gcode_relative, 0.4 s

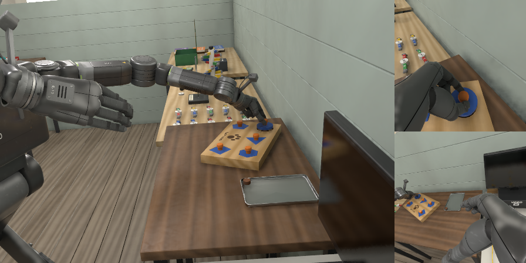R 460 -100 1174, -24 74 -63, 96 29 -2, 96, tips 15 -12 123, 21 106 124, 4 106 125, -13 107 122, -28 104 102. L 631 639 886, 57 6 -82, 11 -99 0, 8, tips 15 -30 124, 15 -60 125, 6 -45 63, -10 -43 56, -22 -42 51. Camera 878 -621 1377, -36 85 -38, 93 35 -8

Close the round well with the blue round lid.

T2 G91 G1 X0.4 Y0.0 Z-13.3 A0.0 B0.0 C0.0 S0.0
